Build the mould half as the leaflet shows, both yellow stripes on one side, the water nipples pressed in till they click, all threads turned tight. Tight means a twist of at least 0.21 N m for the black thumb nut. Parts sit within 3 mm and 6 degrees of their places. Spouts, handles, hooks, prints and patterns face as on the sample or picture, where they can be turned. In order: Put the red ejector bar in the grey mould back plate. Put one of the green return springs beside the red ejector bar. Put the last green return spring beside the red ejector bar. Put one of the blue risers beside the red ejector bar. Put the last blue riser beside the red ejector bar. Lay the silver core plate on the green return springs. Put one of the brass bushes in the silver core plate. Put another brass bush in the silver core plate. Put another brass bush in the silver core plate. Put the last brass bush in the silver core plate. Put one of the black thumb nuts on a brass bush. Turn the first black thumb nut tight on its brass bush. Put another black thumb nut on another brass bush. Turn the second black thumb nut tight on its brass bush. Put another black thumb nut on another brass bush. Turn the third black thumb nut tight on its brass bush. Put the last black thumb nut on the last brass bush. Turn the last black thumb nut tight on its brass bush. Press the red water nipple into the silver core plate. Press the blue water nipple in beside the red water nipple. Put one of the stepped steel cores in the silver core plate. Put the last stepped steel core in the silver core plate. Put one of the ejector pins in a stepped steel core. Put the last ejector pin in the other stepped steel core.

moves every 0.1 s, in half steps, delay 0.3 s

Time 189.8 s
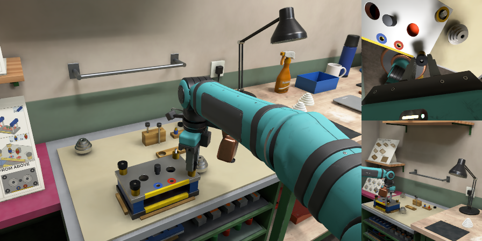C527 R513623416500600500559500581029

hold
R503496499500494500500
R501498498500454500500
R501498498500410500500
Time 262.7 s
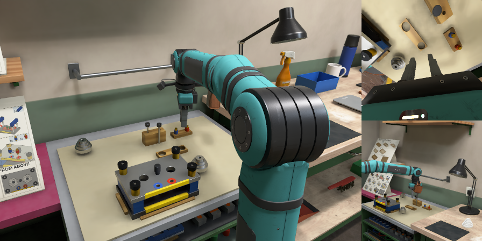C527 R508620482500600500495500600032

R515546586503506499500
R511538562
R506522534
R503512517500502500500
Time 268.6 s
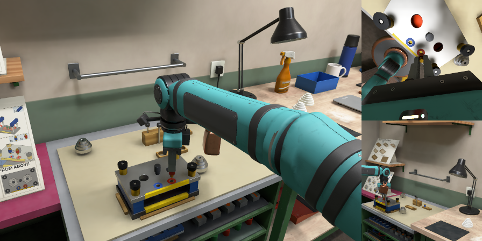C527 R498620407500600500502500600010

hold
hold
R503500499
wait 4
R501502498
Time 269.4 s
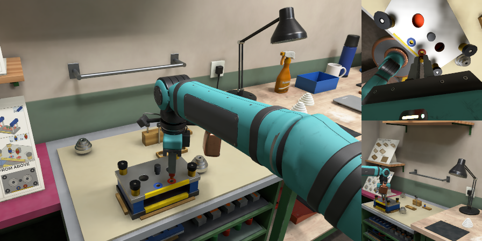C527 R498621407500600500502500600010

R500506500499500497500
R500510500
R500510500
R503510499
R504510497
R503512499
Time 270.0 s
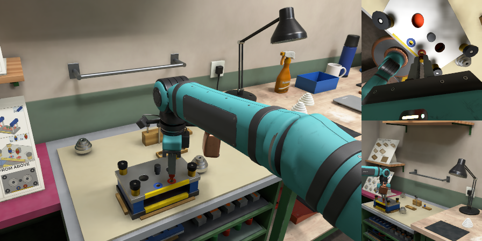C527 R498622407501600500502500600010

R501510498
R501510498
R501508498
hold
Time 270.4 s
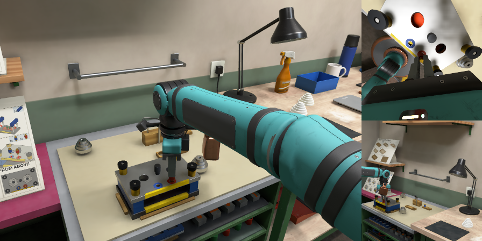C527 R498625407501600500502500600010

hold
hold
R501506498
R501512498
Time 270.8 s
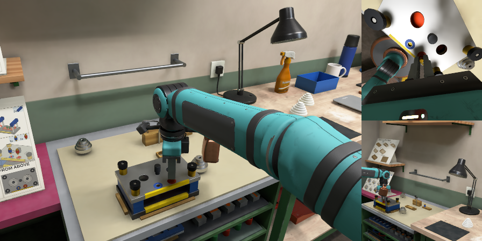C527 R498626407501600500502500600010

R501520498
R501526498
R501534498
R501538498
R501536498
hold
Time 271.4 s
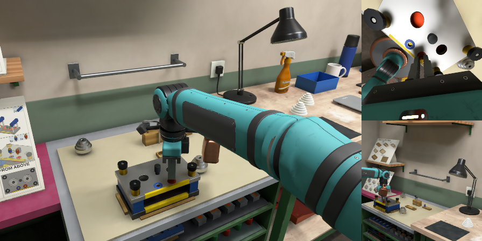C527 R498626407501600501502499600011

R501528498
R501522498
R501512498
R501504498
R501498498
R501492498
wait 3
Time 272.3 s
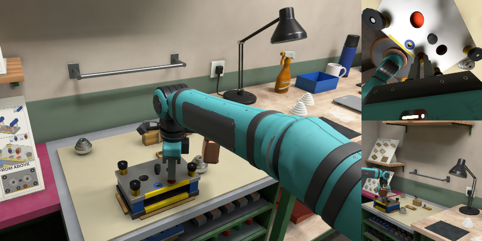C527 R498626407501600500502500600010

R501494498500500500514
R501496498
hold
hold
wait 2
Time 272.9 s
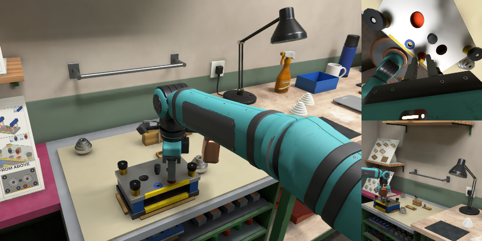C527 R498626407501600500502500600024

R501484498
R503468504499500502508
R503456532
R503452565
R503458598
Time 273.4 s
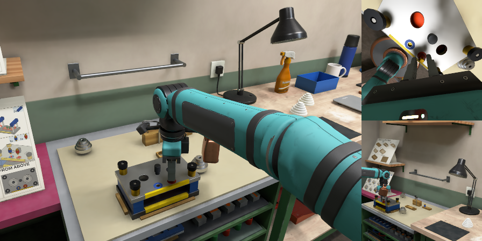C527 R498625407501600500502500600025

R504462614
R506472620
R505480622
R505490622
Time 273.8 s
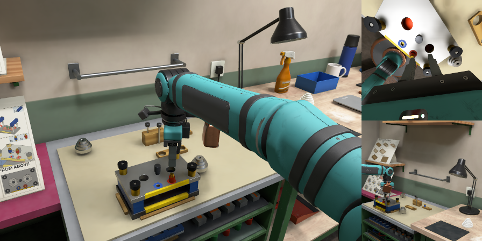C527 R498617420500600499502501600032

R504498623
R504506623
R504510623
R505512622
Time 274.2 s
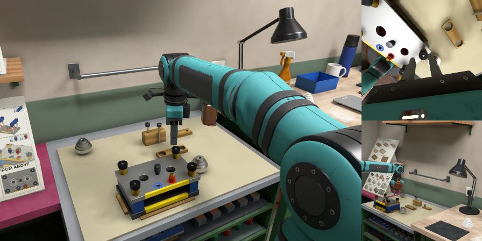C527 R499614442500600499501501600032

R505514622
R504520619
R504528619
R504538614
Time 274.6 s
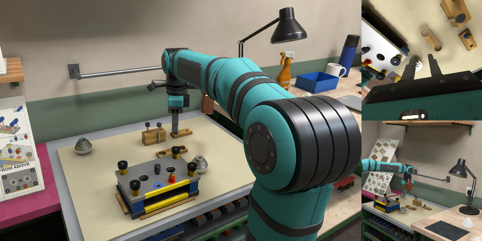C527 R500616465500600499501501600032

R502548609
R503554598
R503554583
R503542559
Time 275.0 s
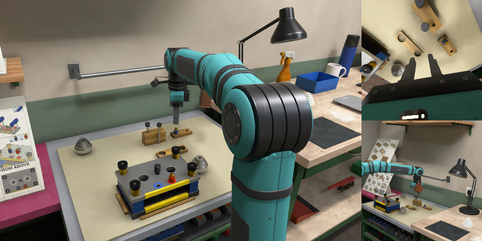C527 R500622487500600499501501600032

R500530538
R500516520
R499508511
R501502503
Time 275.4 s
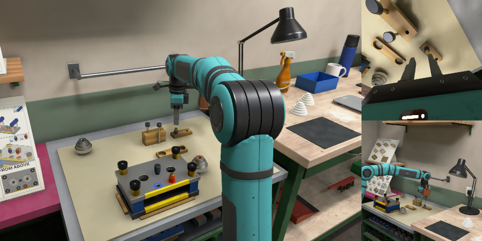C527 R501631501500600499502501600032

R501498498502500501500
R501498498
hold
hold
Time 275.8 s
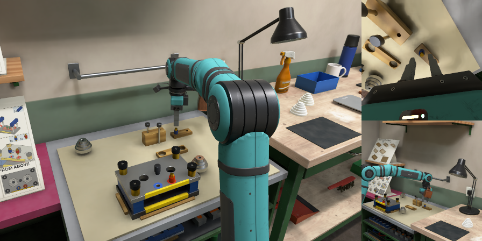C527 R501634504500600499502501600032

R499504497
R500514496
R500528496
R501534498
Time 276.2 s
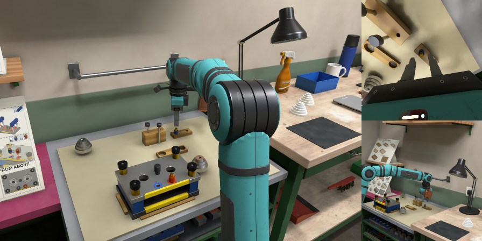C527 R501634504500600500502500600032

R501530498
R501520498
hold
R499502497
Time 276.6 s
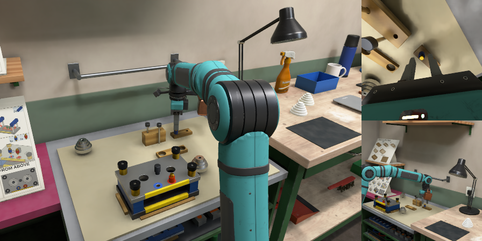C527 R501640504500600500502500600032

hold
R499498497500500500468
R501498498
hold
hold
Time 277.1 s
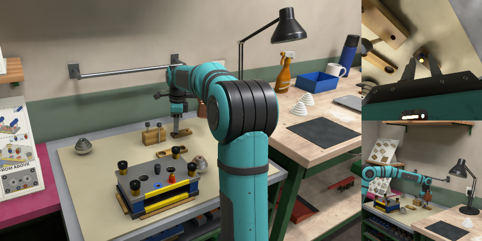C527 R501641504500600500502500600032

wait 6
R500498496
hold
hold
R499482497
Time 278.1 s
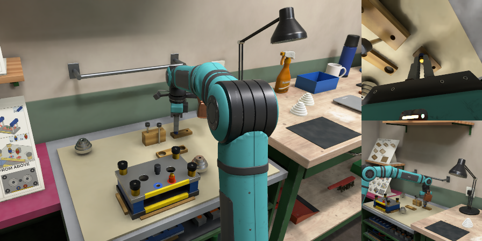C527 R501641504500600500502500600010

R498464495
R499444479
R496430461
R493418435
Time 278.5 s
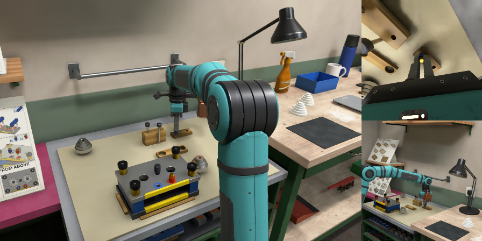C527 R501639503500600500502500600010

R489412415
R488416402
R489420396
R488432388
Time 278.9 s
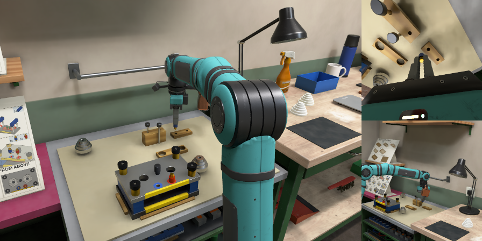C527 R499626494500600500502500600010

R486440383
R486452379
R487460377
R486470374
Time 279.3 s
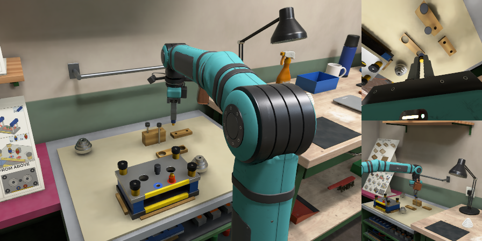C527 R497613474500600500502500600010

R485476372
R486480370
R486482370
R486486370
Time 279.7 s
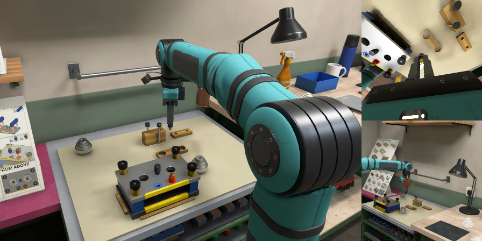C527 R494608452500600500502500600010

R485496372
R486514374
R486532379
R487550390
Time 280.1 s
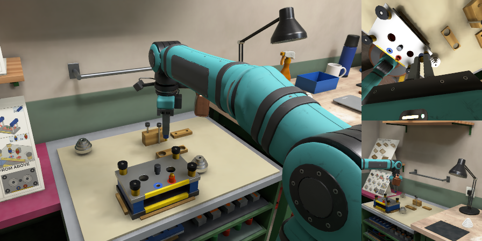C527 R492606429500600500502500600010

R489560405
R492558428
R495546449
R498528471500500500500
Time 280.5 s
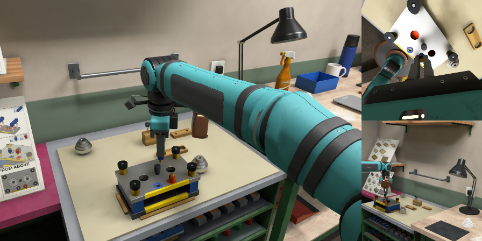C527 R489614409500600500502500600010

R499514484
R501504494
hold
hold
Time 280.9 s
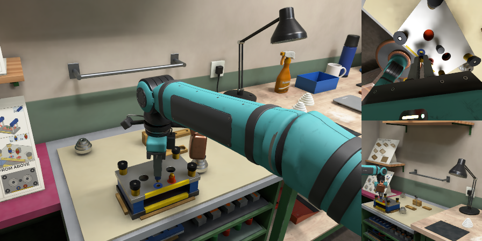C527 R488620402500600500502500600010

hold
hold
hold
R503498499
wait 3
R501500498
R501504498
R501508498
R503510499
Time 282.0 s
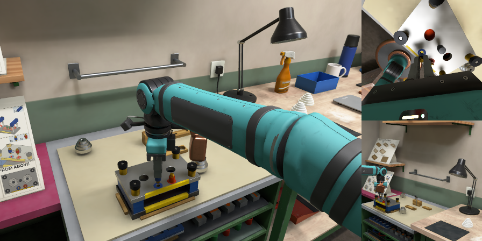C527 R488621402500600500502500600010

R503510499501500498500
R503510499
R501512498
R501512498
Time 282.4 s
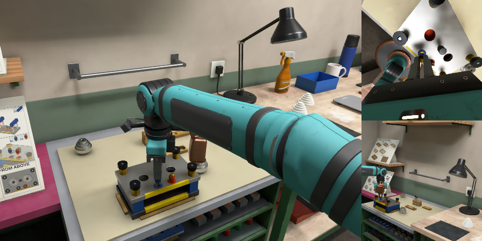C527 R488622402500600500502500600010

R501510498
R500508500
R500506500
hold
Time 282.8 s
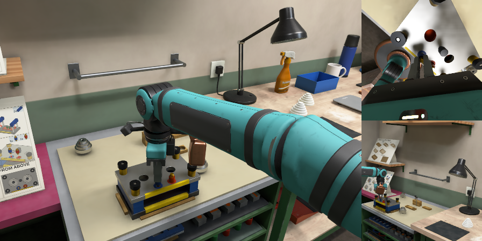C527 R488625402501600500502500600010

hold
R501506498
R501512498
R503520499
R503526499
R501532498
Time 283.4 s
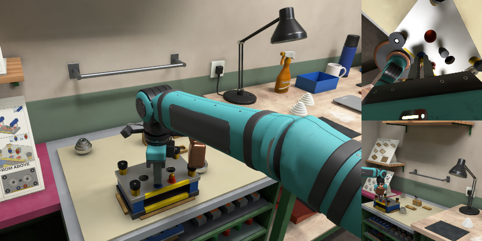C527 R488626402501600501502499600010

R501536498
R501536498
R501534498
R501528498
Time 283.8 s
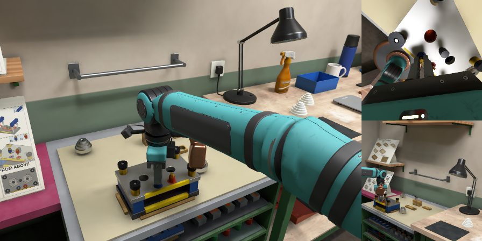C527 R488626402501600501502499600011

R501522498
R501512498
R501504498
R501498498
R501492498
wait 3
R501494498500500500514
R501496498
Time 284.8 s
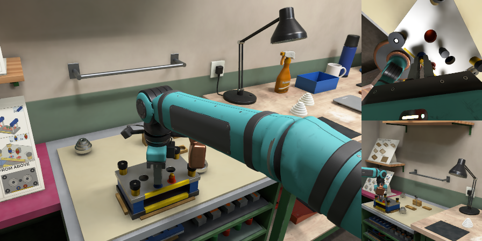C527 R488626402501600500502499600010

hold
hold
hold
hold
R501482498
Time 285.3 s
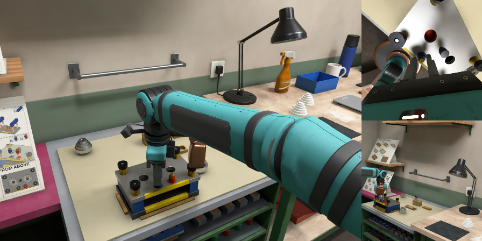C527 R488626402501600500502500600024

R505466504499500502537
R522448528
R543440555
R562446580
R573460594
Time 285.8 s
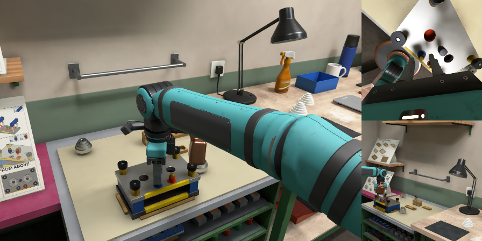C527 R489621403500600500502500600059

R579480601
R580498603
R581520602
R578536598
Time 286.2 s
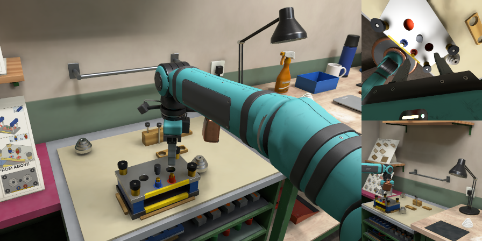C527 R501614419500600500502500600061

R570556588
R559566576
R545564556
R531552537
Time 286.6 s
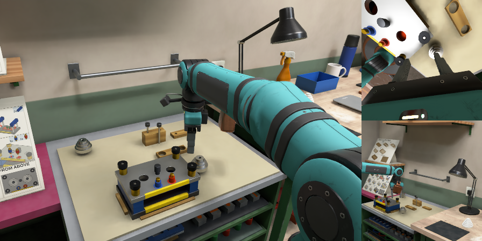C527 R515619437499600499502501600061

R518534519
R509518509
hold
hold
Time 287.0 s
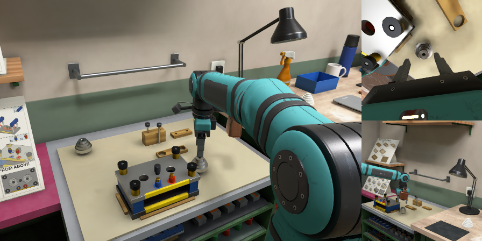C527 R521629445500600499502501600061

hold
hold
hold
R499498497
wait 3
R500506496
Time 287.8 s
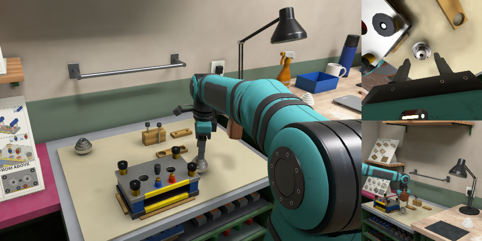C527 R522631446500600500502500600061

R500518496
R500534496
R501542498
R501538498
R501526498
